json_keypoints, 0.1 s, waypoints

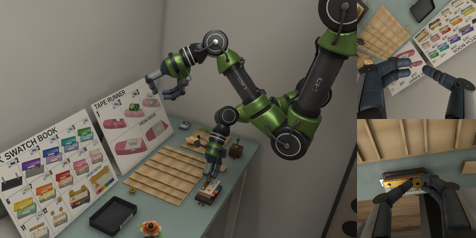R 381 98 880, -1 -1 -100, -4 -100 1, 14, tips 0 -16 145, 12 15 146, -12 15 146. L 536 260 1225, 42 3 -91, 64 70 32, 20, tips 0 19 129, 12 -18 131, -12 -18 131. Base. Camera 52 1158 1675, 37 -81 -46, -88 -46 9
{"right": {"points": [381.7, 99.3, 999.8, 381.4, 114.6, 879.6, 380.0, 80.6, 880.1], "thumb": [0.0, -15.7, 144.6], "index": [11.5, 15.5, 146.3], "middle": [-11.5, 15.4, 146.1]}, "left": {"points": [486.2, 256.3, 1333.6, 549.1, 274.1, 1231.0, 523.6, 246.1, 1218.3], "thumb": [0.0, 19.2, 129.3], "index": [11.5, -17.8, 131.0], "middle": [-11.5, -17.8, 131.1]}, "base": [0.0, 0.0, 0.000]}

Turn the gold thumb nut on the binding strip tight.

{"right": {"points": [381.1, 97.1, 999.1, 386.2, 106.4, 879.1, 375.0, 89.3, 879.1], "thumb": [0.0, -9.8, 142.6], "index": [11.5, 9.9, 144.3], "middle": [-11.5, 10.8, 144.6]}, "left": {"points": [486.2, 256.8, 1333.7, 549.0, 274.3, 1231.0, 523.5, 246.5, 1218.3], "thumb": [0.0, 19.3, 129.2], "index": [11.5, -17.9, 130.9], "middle": [-11.5, -17.9, 131.0]}, "base": [0.4, -0.1, 0.001]}
